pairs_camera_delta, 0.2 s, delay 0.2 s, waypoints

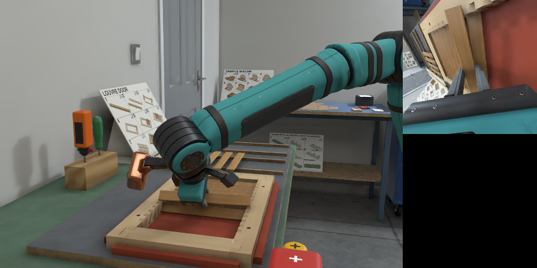R 4 145 896, 19 56 81, -15 83 -54, 25. Camera 387, 0 -98 -20

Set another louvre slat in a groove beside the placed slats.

position x=-4 y=+7 z=-5 rotation rx=-1.0 ry=+0.0 rz=+0.2 grip=-25
